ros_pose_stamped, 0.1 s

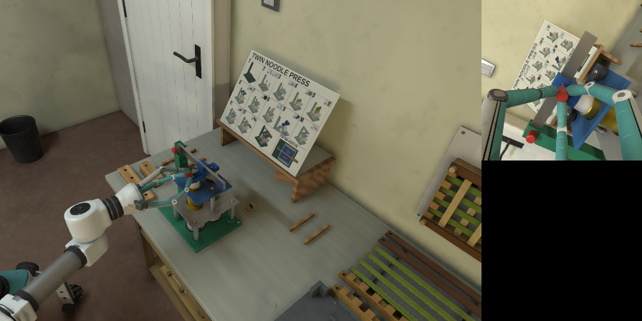R 805 -76 242, 87 49 -2, -2 -1 -100, 13, tips 0 -12 199, 12 7 199, -11 7 199. Base. Camera 807 -835 929, 15 75 -64, 99 -17 4
pose: {position: {x: 0.8048, y: -0.0758, z: 0.2424}, orientation: {x: -0.616, y: 0.362, z: -0.353, w: 0.604}}
gripper: {position: 0.0126}
thumb: {thumb_x: 0.0000, thumb_y: -0.0121, thumb_z: 0.1986}
index: {index_x: 0.0115, index_y: 0.0071, index_z: 0.1985}
middle: {middle_x: -0.0107, middle_y: 0.0066, middle_z: 0.1990}
base: {forward: 0.0000, left: 0.0000, turn_left: 0.000}

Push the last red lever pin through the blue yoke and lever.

pose: {position: {x: 0.8100, y: -0.0725, z: 0.2421}, orientation: {x: -0.617, y: 0.362, z: -0.353, w: 0.603}}
gripper: {position: 0.0129}
thumb: {thumb_x: 0.0000, thumb_y: 0.0071, thumb_z: 0.1914}
index: {index_x: -0.0134, index_y: -0.0085, index_z: 0.1861}
middle: {middle_x: 0.0143, middle_y: -0.0070, middle_z: 0.1875}
base: {forward: 0.0001, left: 0.0001, turn_left: 0.000}
